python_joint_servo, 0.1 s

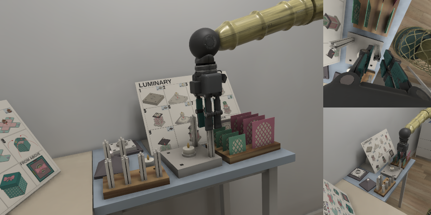R joints 120 29 72 116 112 77 -9, 598 13 142, 0 0 -100, -100 1 0, 30. Torso joints 494. Camera 30 365 335, 92 -33 -20, -36 -93 -10
arm.servo_j([2.092, 0.512, 1.259, 2.028, 1.963, 1.345, -0.163])
arm.gripper.move(0.030)
torso.move(0.494)

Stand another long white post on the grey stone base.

arm.servo_j([2.109, 0.514, 1.271, 2.019, 1.986, 1.364, -0.172])
